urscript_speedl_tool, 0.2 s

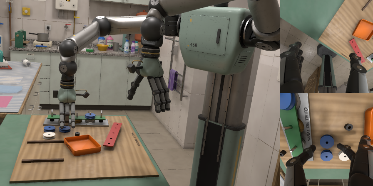R -288 464 1261, -1 100 0, 31 0 -95, 59, tips 0 -39 145, 23 93 137, 0 37 147, -23 92 138. L 44 264 955, 0 100 0, -71 0 71, 126, tips 0 76 145, 23 -74 147, 0 -74 147, -23 -74 147. Base. Camera 527, 2 24 97, 100 -9 0

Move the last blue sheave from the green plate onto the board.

speedl(in_tool([0.140, -0.093, -0.085, 0.01, 0.04, 0.14]), a=5) # right
rq_move(133) # right
set_thumb([0.000, 0.005, 0.000]) # right
set_index([0.000, 0.011, -0.013]) # right
set_middle([0.000, 0.000, 0.000]) # right
set_ring([0.000, 0.012, -0.009]) # right
speedl(in_tool([0.000, 0.000, 0.000, 0.00, 0.00, 0.00]), a=5) # left
rq_move(0) # left
set_thumb([0.000, 0.000, 0.000]) # left
set_index([0.000, 0.000, 0.000]) # left
set_middle([0.000, 0.000, 0.000]) # left
set_ring([0.000, 0.000, 0.000]) # left
set_base([0.000, 0.000, 0.00])
